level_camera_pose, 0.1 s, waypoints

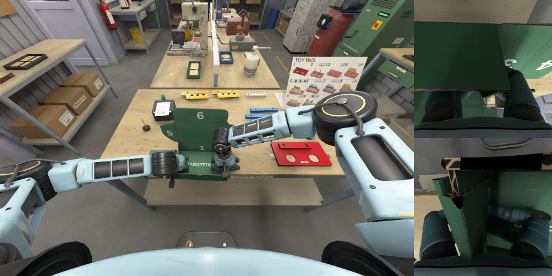R 91 600 292, 18 98 0, -98 18 5, 4, tips 19 -8 107, 19 12 104, -19 13 104, -19 -8 105. L -128 565 306, 1 87 49, -100 0 2, 0, tips 19 6 129, 19 -8 125, -19 -7 125, -19 8 125. Base. Head 0 52. Camera 1442, 0 78 62, 100 0 0
R523650323518598500402518505004t500500500i500500500m500500500r500500500 L468641327501587549400500502000t500500500i500500500m500500500r500500500 B500500500 E500500

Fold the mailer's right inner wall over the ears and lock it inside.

R523650323514599499401514505006t500501500i500503503m500502502r500501500 L468642327501587549400500503000t500491496i500508496m500508496r500492496
